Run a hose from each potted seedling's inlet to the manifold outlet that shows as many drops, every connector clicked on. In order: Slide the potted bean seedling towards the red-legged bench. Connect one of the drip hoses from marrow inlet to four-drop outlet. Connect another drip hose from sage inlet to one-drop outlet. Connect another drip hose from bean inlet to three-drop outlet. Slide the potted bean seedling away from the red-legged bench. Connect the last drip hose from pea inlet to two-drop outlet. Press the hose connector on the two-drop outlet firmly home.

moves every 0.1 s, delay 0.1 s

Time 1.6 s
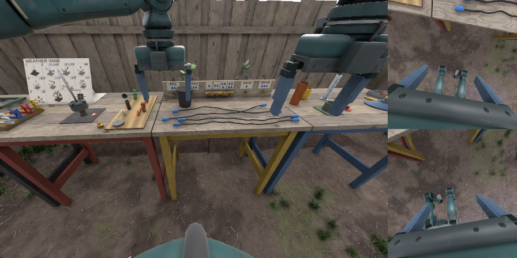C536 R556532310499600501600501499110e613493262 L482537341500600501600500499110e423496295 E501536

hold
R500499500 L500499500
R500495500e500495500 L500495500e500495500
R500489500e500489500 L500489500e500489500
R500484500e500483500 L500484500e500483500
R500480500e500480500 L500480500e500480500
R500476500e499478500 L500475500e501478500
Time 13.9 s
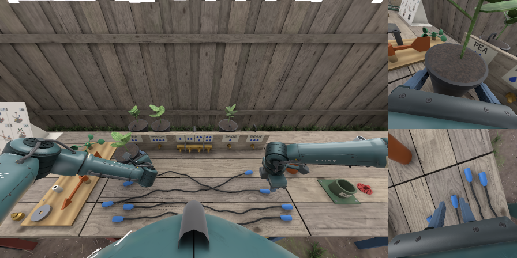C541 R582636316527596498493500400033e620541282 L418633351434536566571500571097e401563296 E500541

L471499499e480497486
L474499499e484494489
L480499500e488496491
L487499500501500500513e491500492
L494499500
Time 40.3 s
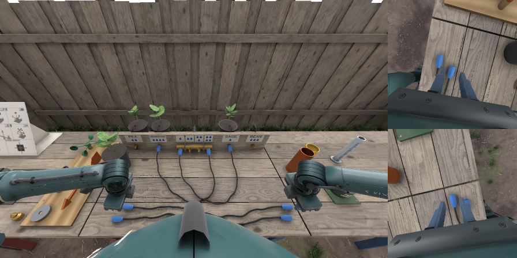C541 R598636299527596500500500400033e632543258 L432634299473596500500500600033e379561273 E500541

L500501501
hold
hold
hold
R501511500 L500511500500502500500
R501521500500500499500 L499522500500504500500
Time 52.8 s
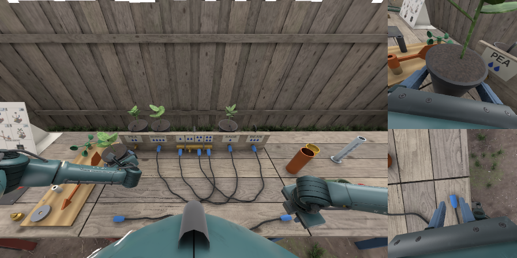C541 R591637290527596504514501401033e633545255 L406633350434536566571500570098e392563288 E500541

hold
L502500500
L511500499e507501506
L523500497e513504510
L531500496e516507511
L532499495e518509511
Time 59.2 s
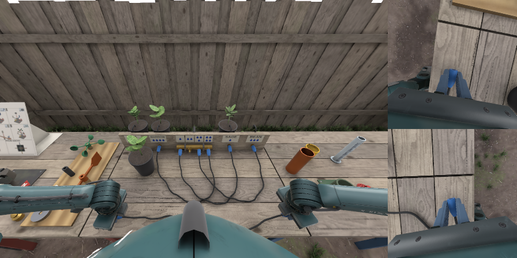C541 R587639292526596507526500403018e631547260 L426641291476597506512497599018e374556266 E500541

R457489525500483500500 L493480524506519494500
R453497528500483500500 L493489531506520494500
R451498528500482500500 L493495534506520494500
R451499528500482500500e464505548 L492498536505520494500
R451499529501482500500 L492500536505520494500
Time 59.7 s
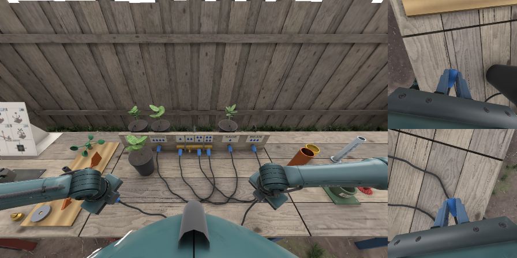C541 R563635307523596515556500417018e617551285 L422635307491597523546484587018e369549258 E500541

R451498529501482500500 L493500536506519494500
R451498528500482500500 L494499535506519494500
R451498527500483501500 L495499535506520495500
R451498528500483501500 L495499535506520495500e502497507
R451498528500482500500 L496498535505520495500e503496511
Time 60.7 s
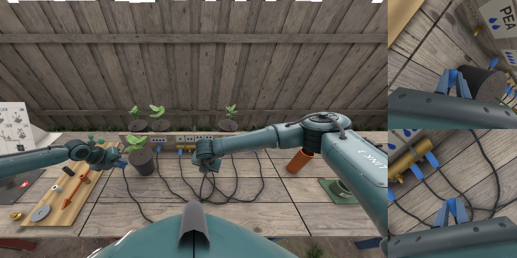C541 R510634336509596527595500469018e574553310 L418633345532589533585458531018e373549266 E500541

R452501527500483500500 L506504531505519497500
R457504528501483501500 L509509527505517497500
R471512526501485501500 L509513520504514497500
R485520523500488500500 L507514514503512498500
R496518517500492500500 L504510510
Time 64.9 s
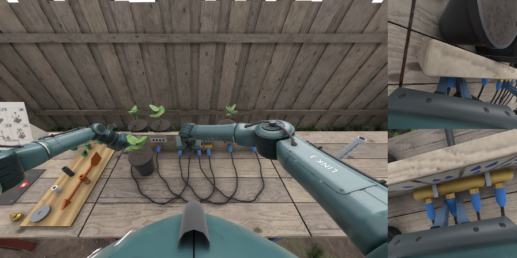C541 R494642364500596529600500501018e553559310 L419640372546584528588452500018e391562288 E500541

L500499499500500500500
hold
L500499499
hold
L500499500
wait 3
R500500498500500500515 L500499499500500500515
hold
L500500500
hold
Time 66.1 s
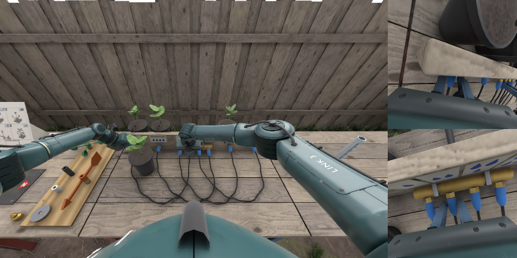C541 R494642364500596529600500501033e553559310 L419640372546584528588452500033e391562288 E500541

L500501500
R500494497 L497495496
R500485492499500500526 L493488490500501500521
R503476485500501500500 L488479484
R509472478500503500540 L485474480499500500540
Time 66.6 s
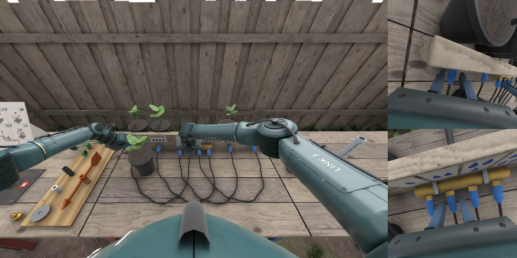C541 R494638361500596528600500501037e557556311 L417636369546584528588452499039e386559284 E500541

R518476472500505500540 L484472474498499502540
R528483468500506500540 L486473469498499503540
R534490465499506500540 L490478462499499504540
R536492464499506500540 L495484456499498505540
R537493463499506500532 L499490453498497507500
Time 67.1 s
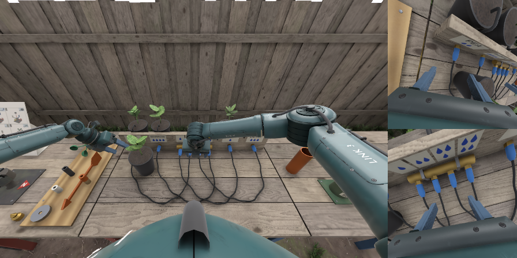C541 R507628345502596528600501492082e576548310 L410623352541587527590457502084e372549266 E500541

R537493464500506499500 L502495452497495509500
R537494464500507499500 L508497453497493511500
R537494464499507500500 L515497455498491514500
R536493464499506500500 L521497458498491516500
R536493464499506500500 L525499460498491516500
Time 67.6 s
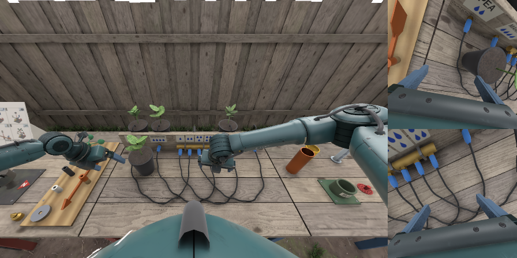C541 R526623326505596527598501480110e596544303 L414621328518594527596477515110e367544251 E500541

R534494466499506499500 L524500463498491514500e501500508
R531494469500506499500 L522500468499491512500
R525495475500504500500 L516498474500494509500
R519497482500502500500 L510498479499497505500
R511498489 L505498487499498502500
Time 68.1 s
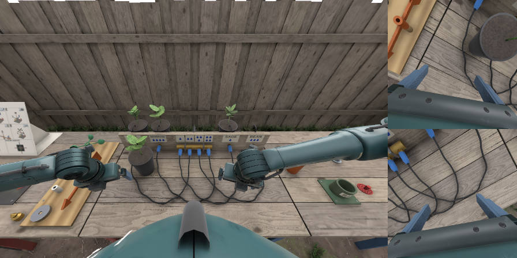C541 R541620310507596527596501471110e609543294 L424620311494596527596498528110e368545255 E500541

hold
hold
hold
hold
R491502508499499500460
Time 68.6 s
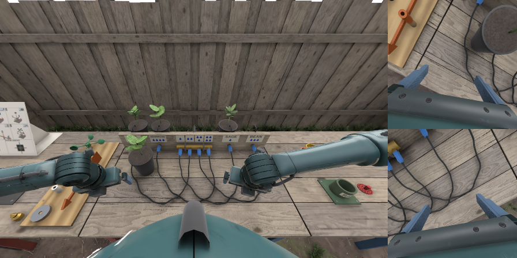C541 R544620308508596527596500471110e611543292 L426620308492596526596500529110e369545256 E500541

R480503517499497500460
R469504527500495500460
R463505533500494500460
R459506536500493500460
R458506537500493500460
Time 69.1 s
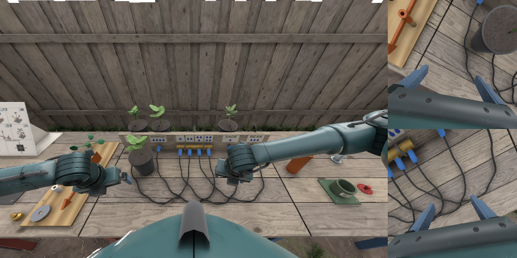C541 R532622318506596526597500477080e600544300 L426620308492596526596500529110e369545256 E500541

R457506537500493500462
R457505537500493501500
R457505537500493501500
R458506537500493500500
R461507537500493500500
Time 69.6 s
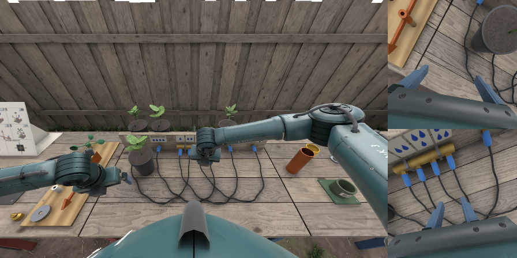C541 R507625340503596526600500491033e573548311 L426620308492596526596500529110e369545256 E500541

R466508536500493501500
R478509532501495501500
R489511527
R496509521501499500500
R499507514
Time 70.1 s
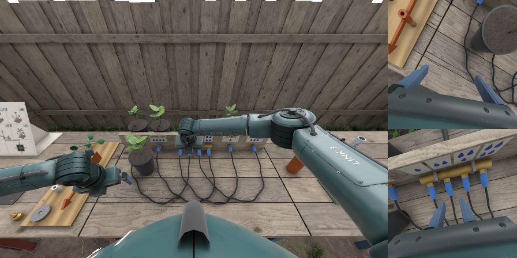C541 R495630355500596527600500499033e560552312 L426620308492596526596500529110e369545256 E500541

R500504508
R500502505
hold
R501501501
hold
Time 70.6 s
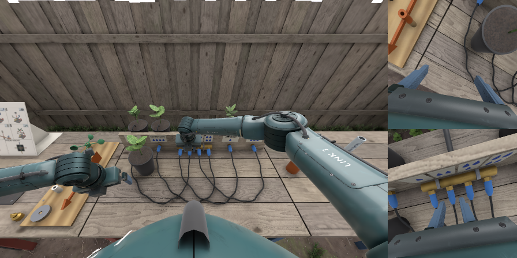C541 R494632360500596527600500500033e557554312 L426620308492596526596500529110e369545256 E500541

hold
R500500500
hold
R500501501
R499507504
R498513507
R499516507
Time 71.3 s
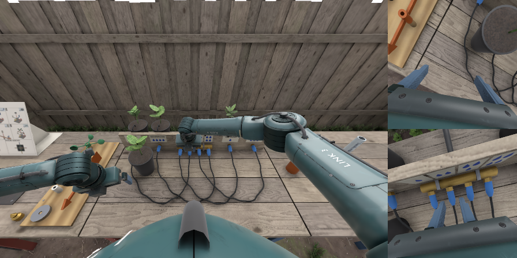C541 R494633361500596527600500500033e556555312 L426620308492596526596500529110e369545256 E500541

R499514506
R500511504
R500509503
R500507503
R500507502
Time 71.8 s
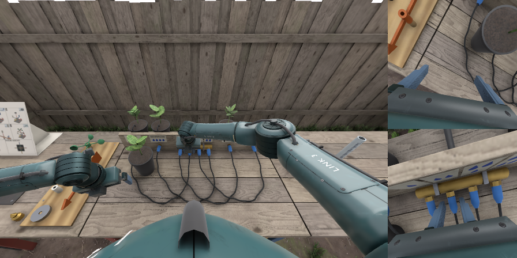C541 R494640363501596527600500499033e552559310 L426620308492596526596500529110e369545256 E500541

hold
hold
hold
R500500501500500500467
hold
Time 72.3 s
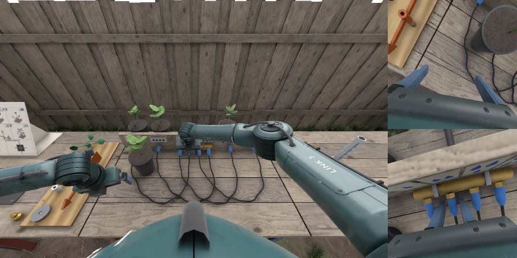C541 R494642364501596527600500499030e551560310 L426620308492596526596500529110e369545256 E500541

hold
hold
hold
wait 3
R499500503
R499500506501500500500
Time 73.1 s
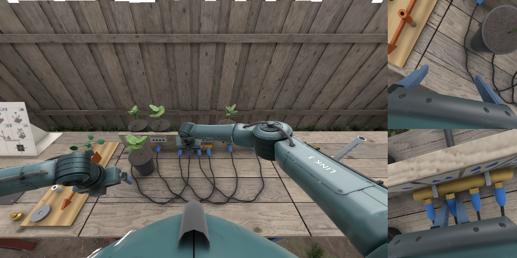C541 R494642364501596527600499499018e551560310 L426620308492596526596500529110e368545256 E500541

R499500509502500501500
R500500512
R500500515503500501500
R500499517
hold
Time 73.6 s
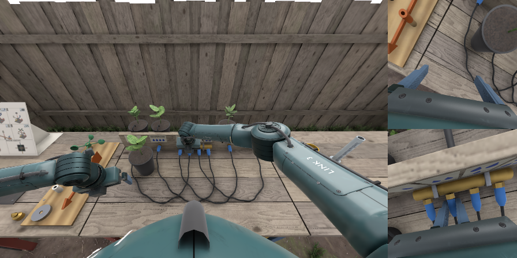C541 R494642365501596526600499500018e550561311 L425619308492596526596500529110e368545257 E500541

hold
hold
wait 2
R500499518
R501499520505500501500
R502499522
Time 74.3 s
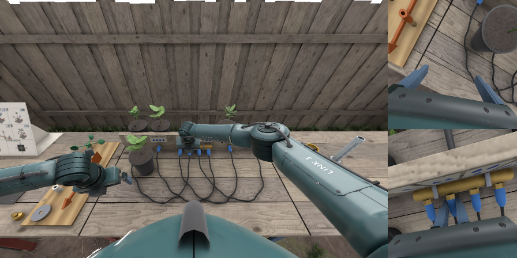C541 R494642366501597526600499500018e549561311 L425619308492596526596500529110e368545257 E500541

R502499523
hold
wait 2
R502499523
hold
hold
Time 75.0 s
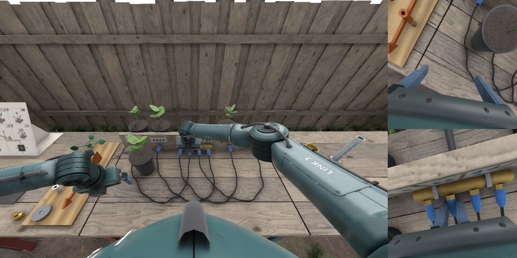C541 R494642366501597525600499500018e549561311 L425619309492596526596500529110e368545257 E500541

hold
R502499517
R501499511505501501500
R500499505504501500500
R499499501503501500500
R499500498
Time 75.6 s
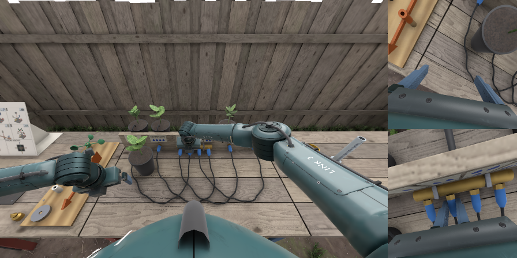C541 R494642365501596526600499500018e551560310 L426620308492596526596500529110e368545256 E500541

R499500495501501501500
L500500499
R499499495499500500500
hold
hold
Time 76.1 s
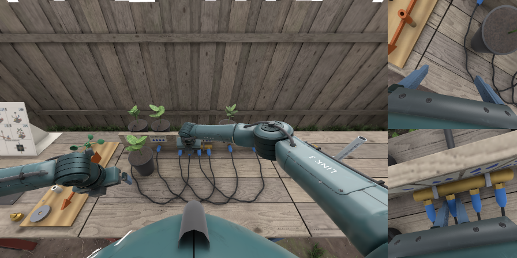C541 R494642364500596528600500500018e552560310 L426620308492596526596500529110e369545255 E500541

R500499499500500500500
hold
hold
hold
R500500500
hold
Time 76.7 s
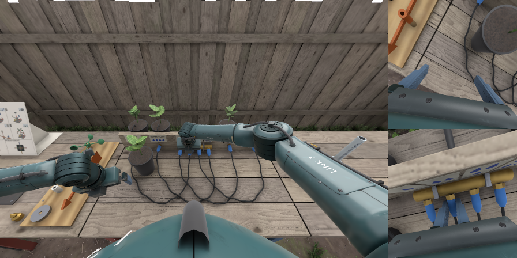C541 R494642365500596528600500500018e551560310 L426620308492596526596500529110e369545256 E500541

hold
hold
R500500500500500500515
hold
hold
hold
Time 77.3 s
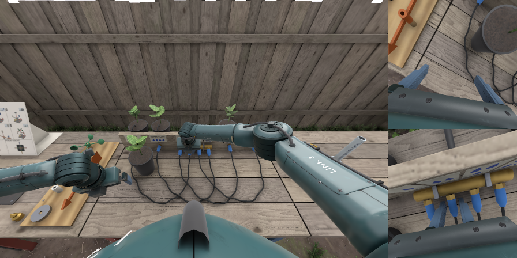C541 R494642365500596528600500500033e552560310 L426620308492596526596500529110e369545256 E500541

hold
R500494495
R500485488499500500526
R503476481499501500500
R508471476499503500540
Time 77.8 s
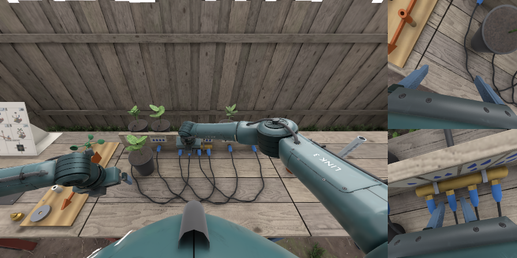C541 R494636360500596527600500499046e556556311 L426620308492596526596500529110e369545256 E500541

R518475471500505500540
R528484467500506499540
R535490464500506499540
R536492464499506500537
R537493464499506500500
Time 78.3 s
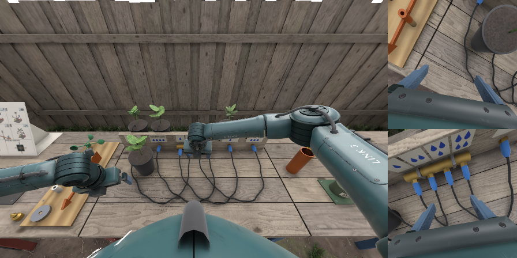C541 R508627343503596527599500489091e576548311 L426620308492596526596500529110e369545256 E500541

R537494464500506500500
R537494464500506499500
R537493464499506499500
R536493464499506500500
R537493463500506500500
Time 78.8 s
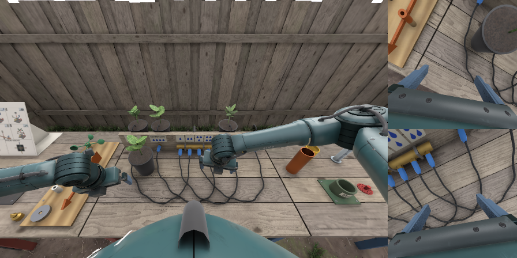C541 R528623323506596526598500479110e596545303 L426620308492596526596500529110e369545256 E500541

R535494466500506500500
R531494469499506499500
R525495475499504499500
R518497482500502500500
R511499489
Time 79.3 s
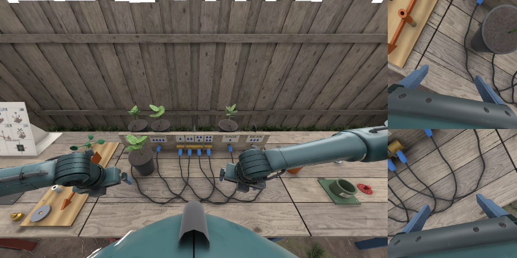C541 R543620309508596526596500471110e610543292 L426620308492596526596500529110e369545256 E500541

hold
hold
hold
R500499500
hold
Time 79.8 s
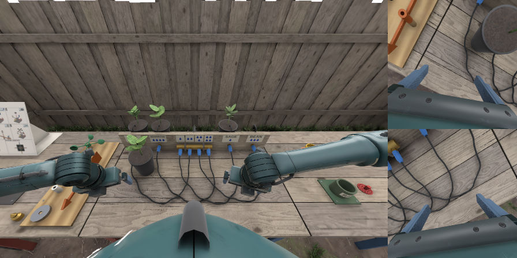C541 R544620307508596526596500470110e611543291 L426620308492596526596500529110e369545256 E500541

R500500500
hold
hold
hold
hold
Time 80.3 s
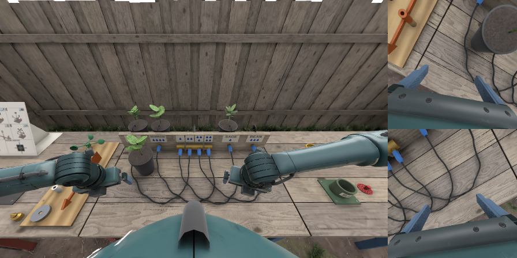C541 R544620307508596526596500470110e612543291 L426620308492596526596500529110e369545256 E500541

hold
hold
hold
hold
hold
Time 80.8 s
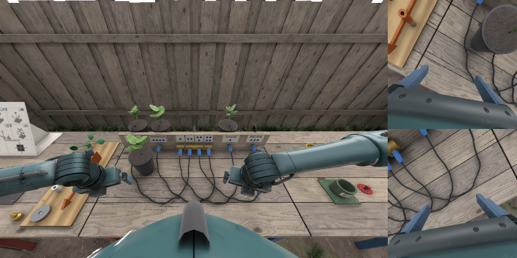C541 R544620307508596526596500470110e612543291 L426620308492596526596500529110e369545256 E500541

done
